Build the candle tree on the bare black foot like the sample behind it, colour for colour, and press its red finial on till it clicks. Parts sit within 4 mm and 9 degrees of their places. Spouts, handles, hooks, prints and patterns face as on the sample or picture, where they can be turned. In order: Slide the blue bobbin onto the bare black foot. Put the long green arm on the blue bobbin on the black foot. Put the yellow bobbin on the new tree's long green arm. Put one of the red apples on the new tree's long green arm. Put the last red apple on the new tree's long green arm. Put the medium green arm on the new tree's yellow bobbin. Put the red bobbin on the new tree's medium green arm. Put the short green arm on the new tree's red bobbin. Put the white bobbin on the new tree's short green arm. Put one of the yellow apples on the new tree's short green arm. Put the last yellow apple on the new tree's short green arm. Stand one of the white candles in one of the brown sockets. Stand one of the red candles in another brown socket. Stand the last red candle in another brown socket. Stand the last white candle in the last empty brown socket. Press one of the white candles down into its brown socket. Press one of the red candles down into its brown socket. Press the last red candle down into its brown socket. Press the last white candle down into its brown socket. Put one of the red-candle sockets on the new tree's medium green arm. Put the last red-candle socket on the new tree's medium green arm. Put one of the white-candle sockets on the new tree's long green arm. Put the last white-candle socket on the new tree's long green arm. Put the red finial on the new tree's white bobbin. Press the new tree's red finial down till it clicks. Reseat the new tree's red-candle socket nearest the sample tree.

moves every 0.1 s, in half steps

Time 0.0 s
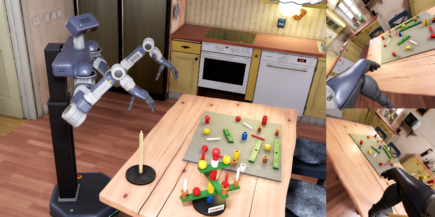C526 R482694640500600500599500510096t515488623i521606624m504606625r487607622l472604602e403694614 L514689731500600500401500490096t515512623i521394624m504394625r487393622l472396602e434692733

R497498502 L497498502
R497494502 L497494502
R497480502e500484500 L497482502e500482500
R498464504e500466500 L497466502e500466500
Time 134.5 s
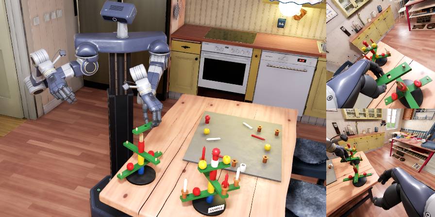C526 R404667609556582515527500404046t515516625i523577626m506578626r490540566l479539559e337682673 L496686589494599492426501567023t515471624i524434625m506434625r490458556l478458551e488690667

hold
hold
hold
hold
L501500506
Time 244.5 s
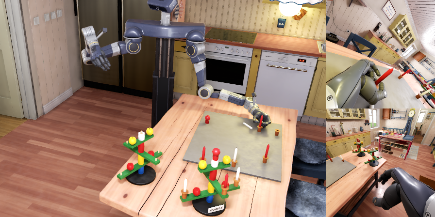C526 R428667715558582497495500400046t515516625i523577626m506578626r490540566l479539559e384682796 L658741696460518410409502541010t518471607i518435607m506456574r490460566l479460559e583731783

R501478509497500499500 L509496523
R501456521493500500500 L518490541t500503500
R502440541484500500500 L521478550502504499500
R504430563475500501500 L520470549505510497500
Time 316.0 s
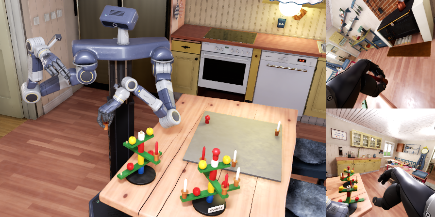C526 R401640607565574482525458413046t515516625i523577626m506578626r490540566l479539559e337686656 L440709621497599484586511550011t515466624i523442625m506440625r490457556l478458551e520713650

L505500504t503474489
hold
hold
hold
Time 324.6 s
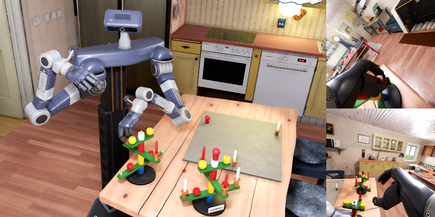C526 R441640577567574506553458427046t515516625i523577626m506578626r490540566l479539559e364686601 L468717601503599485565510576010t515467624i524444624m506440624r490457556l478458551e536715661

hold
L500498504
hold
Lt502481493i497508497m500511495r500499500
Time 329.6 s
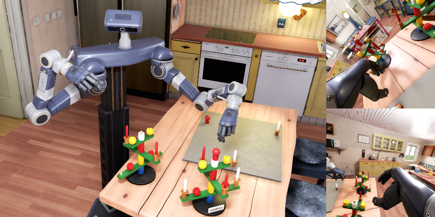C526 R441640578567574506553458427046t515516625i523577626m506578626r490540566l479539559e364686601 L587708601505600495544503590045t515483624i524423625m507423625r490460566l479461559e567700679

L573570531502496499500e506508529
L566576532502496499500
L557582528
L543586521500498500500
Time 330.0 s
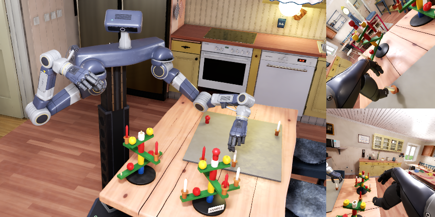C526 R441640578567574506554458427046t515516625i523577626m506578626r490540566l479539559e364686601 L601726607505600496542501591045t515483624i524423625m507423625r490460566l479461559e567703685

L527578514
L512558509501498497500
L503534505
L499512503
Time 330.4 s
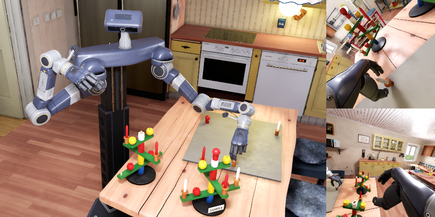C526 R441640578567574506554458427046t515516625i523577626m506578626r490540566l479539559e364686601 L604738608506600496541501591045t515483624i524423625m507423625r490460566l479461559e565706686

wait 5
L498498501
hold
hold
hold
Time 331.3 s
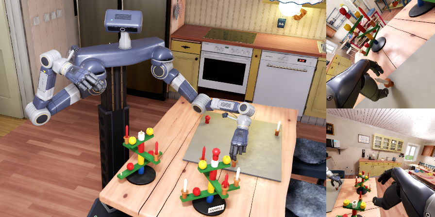C526 R441640578567574506554458427046t515516625i523577626m506578626r490540566l479539559e364686601 L604737608506600496541501591045t515483624i524423625m507423625r490460566l479461559e565706686

L499514503
L499530503
L499536503
L501534502
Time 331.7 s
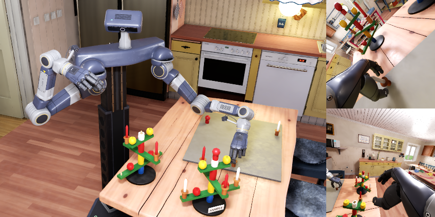C526 R441640578567574506554458427046t515516625i523577626m506578626r490540566l479539559e364686601 L604744608506600496541501591045t515483624i524423625m507423625r490460566l479461559e564708686

L499530503
L498524501
hold
L499502503
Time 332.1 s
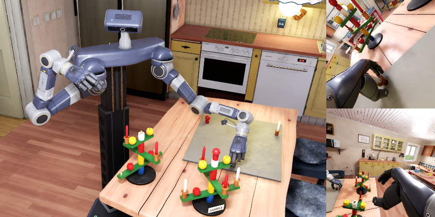C526 R441640578567574506554458427046t515516625i523577626m506578626r490540566l479539559e364686601 L604748608506600496541501591045t515483624i524423625m507423625r490460566l479461559e562709686

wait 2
Lt500495500i500504500m500504500
Lt500487500i500511500m500512500
Lt500487500i500511500m500512500
Lt500488500i500511500m500512500
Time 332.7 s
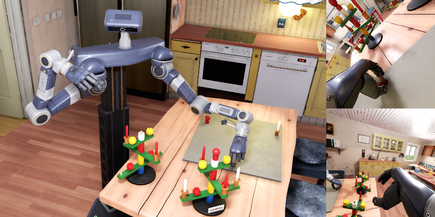C526 R441640578567574506554458427046t515516625i523577626m506578626r490540566l479539559e364686601 L604748608506600496541501591025t515473625i524432625m507433625r490460566l479461559e562709686

Lt500498499i499501500m500502499
Lt501489497i499505499m499506498r500499499l500500499
Lt502478492i498510497m499511496r500500497l501500497
Lt502476491i498513496m499513495
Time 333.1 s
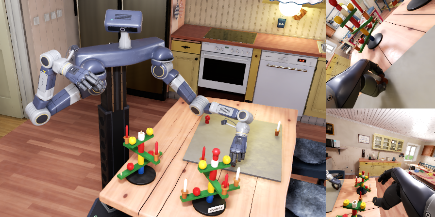C526 R441640578567574506554458427046t515516625i523577626m506578626r490540566l479539559e364686601 L604748608506600496541501591012t516465623i523437625m506439625r490460565l479461558e562709686

Lr500500497l501499497
Lt501478491i498512496m500511495r500500497l501499497
Lt501483494i499510497m500509496r500500497
Lr500500497l500500498
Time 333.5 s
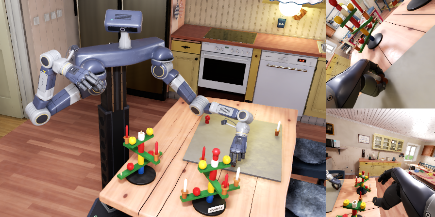C526 R441640578567574506554458427046t515516625i523577626m506578626r490540566l479539559e364686601 L604748608506600496541501591011t516465623i523438625m506440624r491460561l479460555e562709686

Lr500500497l500500498
L501494502l500500498
L499474503
L497450502t500483494r499499499l500499499
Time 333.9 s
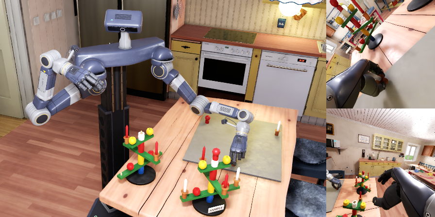C526 R441640578567574506554458427046t515516625i523577626m506578626r490540566l479539559e364686601 L604746608506600496541501591011t516465623i524438625m505440624r491460558l479460552e563709686

L488424500498498501500
L476406498498494501500
L458404497500490500500r500499499l500499499e509490504
L445410494501488502500t501481493i498510497
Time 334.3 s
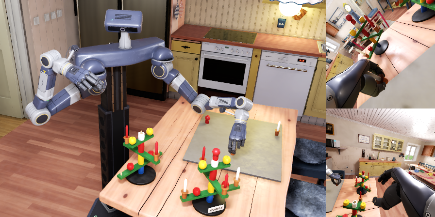C526 R441640578567574506554458427046t515516625i523577626m506578626r490540566l479539559e364686601 L599727607507600496537501593011t515465623i524438625m505440624r490459557l479459552e565707687

L432418492499484503500t502480492i498511496m500510495r500499499
L424424487498482501500t502477491i498512496m500512495r500498499
L419432482498480501500t503474489i497514495m500513494
L414438478498480501500
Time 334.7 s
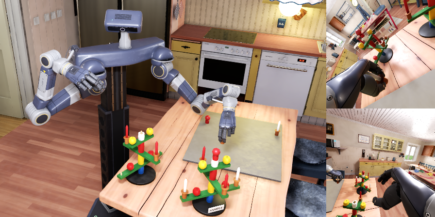C526 R441640578567574506554458427046t515516625i523577626m506578626r490540566l479539559e364686601 L583710604507600496524503597010t515465623i524439625m505440624r490457556l478458551e563707685

L412446474498478501500
L410450471498476501500
L409456466499474503500
L410460459499474503500
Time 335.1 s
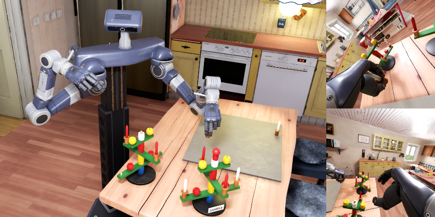C526 R441640578567574506554458427046t515516625i523577626m506578626r490540566l479539559e364686601 L563699597507600496506504600011t515464623i523438625m505440624r490457556l478458551e561706676

L411466454498474501500e489470443
L412470448497474499500e484466439
L416476443497474499500t501478491i498513496m500511495e469468430
L416484439498472501500t501481492i498511496m500510495e460468426
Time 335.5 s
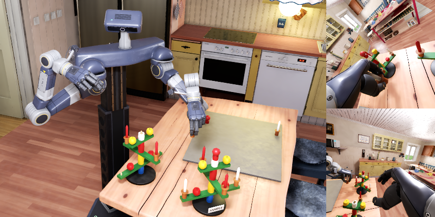C526 R441640578567574506553458427046t515516625i523577626m506578626r490540566l479539559e364686601 L543693585508600496486505599011t515465623i523438625m505440624r490457556l478458551e556699662

L419490432498472501500t501483494i498510497m500508497e455466429
L423496427497472499500e448464433
L429502426497474499500t501482493m500509496
L433510424497474499500t501479492i498512496m500511495
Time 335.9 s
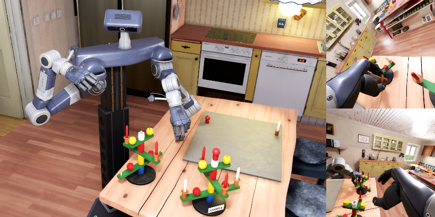C526 R441640577567574506553458427046t515516625i523577626m506578626r490540566l479539559e364686601 L526692569508600497466505594011t515465623i523438625m505440625r490457556l478458551e544691647

L438522421497474499500t502476490i498514495m500512494
L444532419497476499500t502475489m500513494
L451548424497478499500
L458562432497480499500
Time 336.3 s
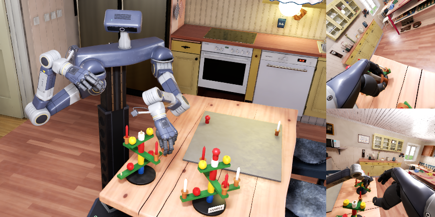C526 R441640577567574506553458427046t515516625i523577626m506578626r490540566l479539559e364686601 L512699551509600498449506586010t515464623i523438625m505440624r490457556l478458551e528685637

L470574448497484499500
L483580464497490499500
L493570481
L499550494498498501500
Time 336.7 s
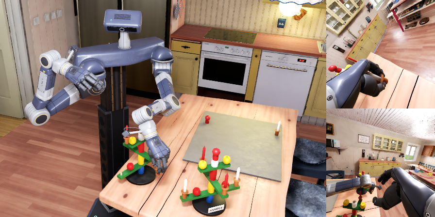C526 R441640577567574506553458427046t515516625i523577626m506578626r490540566l479539559e364685601 L507715541510599498442507581010t515464623i524438625m505440624r490457556l478458551e518685635

L501526502t501478491i498513495m500511495
Lt500484494i498510496m500509496
hold
Li498510497
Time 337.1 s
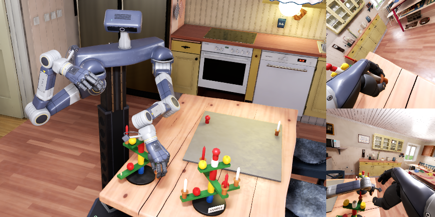C526 R441640578567574506554458427046t515516625i523577626m506578626r490540566l479539559e364686601 L507719541510600498441507581011t515465623i524439625m505440624r490457556l478458551e517687635

hold
hold
L503500505
hold
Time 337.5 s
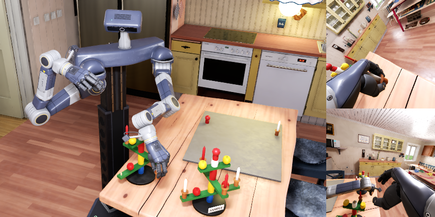C526 R441640577567574506553458427046t515516625i523577626m506578626r490540566l479539559e364686601 L507719541510600498441507581011t515465623i523439625m505440624r490457556l478458551e517687635

L501498506
hold
hold
hold
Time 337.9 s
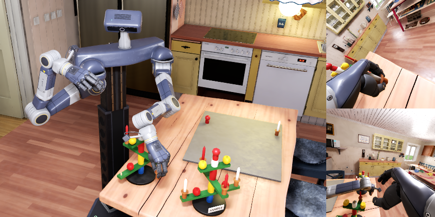C526 R441640578567574506553458427046t515516625i523577626m506578626r490540566l479539559e364686601 L507719541510600498441507580011t515465623i523439625m505440624r490457556l478458551e518687635

B497498500
B487492500
B475484500
B464477499
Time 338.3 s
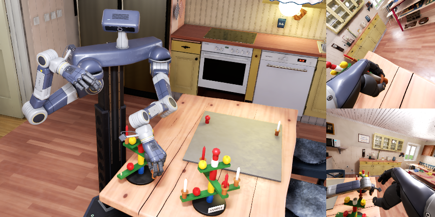C526 R435640580566574506554458427046t515516625i523577626m506578626r490540566l479539559e358686604 L501719544509600498441507580011t515465623i523439625m505440625r490457556l478458551e512687638

B456472499
B453470499
B456471499
B462475499
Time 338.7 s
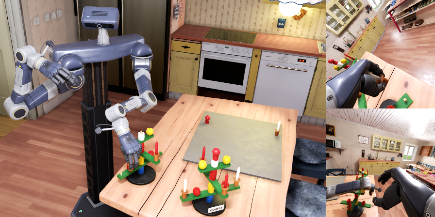C526 R411640589567574506553457427046t515516625i523577626m506578626r490540566l479539559e336686613 L477718552510599498442508581011t515465623i523439625m505440624r490457556l478458551e489687646

L515504498 B472482500
B485490500
hold
hold
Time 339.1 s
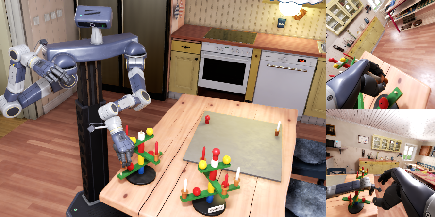C526 R403640592567574506553457427046t515516625i523577626m506578626r490540566l479539559e327685616 L470719555510599498441508581011t515465623i523439625m505440624r490457556l478458551e481687649

hold
hold
hold
hold
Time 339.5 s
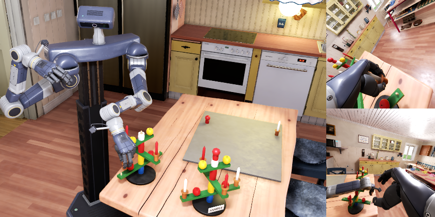C526 R404640592567574506553458427046t515516625i523577626m506578626r490540566l479539559e327686616 L470719555510600498442507581011t515465623i523439625m505440624r490457556l478458551e481687649

hold
hold
hold
hold
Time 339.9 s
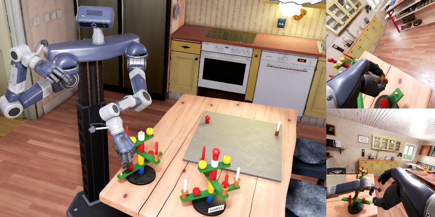C526 R404640592567574506553458427046t515516625i523577626m506578626r490540566l479539559e327686616 L470719555509600498441507581011t515465623i523439625m505440624r490457556l478458551e481687649

L494510513
L484522524
L482532528
L483534529
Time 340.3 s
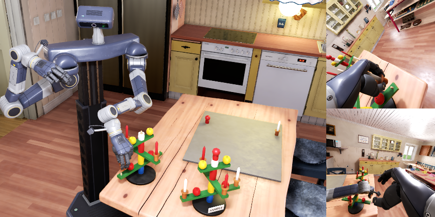C526 R404640592567574506553458427046t515516625i523577626m506578626r490540566l479539559e327686616 L467725559510600498442508581011t515465623i523439625m505440624r490457556l478458551e481692651

L488532523503500501500
L493524516t502484494i498511496m501509496
L495512508
hold
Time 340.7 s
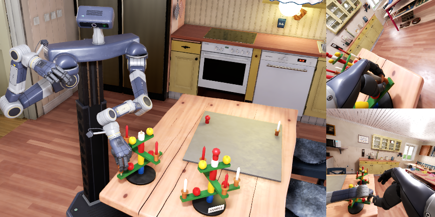C526 R404640592567574506553458427046t515516625i523577626m506578626r490540566l479539559e327686616 L465729561509600499442506581011t515466623i523439625m507440624r490457556l478458551e482696653

hold
L500498504
hold
L502500503
hold
L502504503
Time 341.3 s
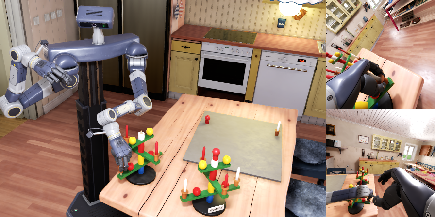C526 R404640592567574506553458427046t515516625i523577626m506578626r490540566l479539559e327686616 L465729562509600499442506581011t515466623i523439625m507440624r490457556l478458551e482696653

L500506504
L499506503
L499506503502500499500
L499508503502500496500
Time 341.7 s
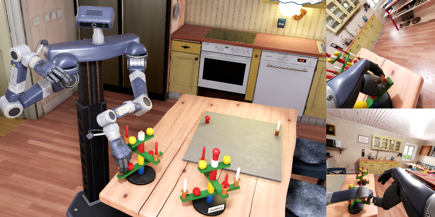C526 R404640592567574506553458427046t515516625i523577626m506578626r490540566l479539559e327686616 L465731562510600500442506581011t515466623i523439625m507440624r490457556l478458551e481696653

L500510500504500495500
L500510500506500494500
L498510501507500496500
L499512503505500497500
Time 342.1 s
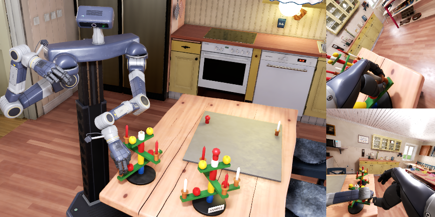C526 R404640592567574506553458427046t515516625i523577626m506578626r490540566l479539559e327686616 L465733561513599504442505581011t515466623i523439625m507440624r490457556l478458551e478694652

L499512503504500495500t501480493i498512496
L499516503504500495500t502477491i498513495m499511495
L498522504503500498500t502475489i497515494m499512494
L499524505503500498500t503475490
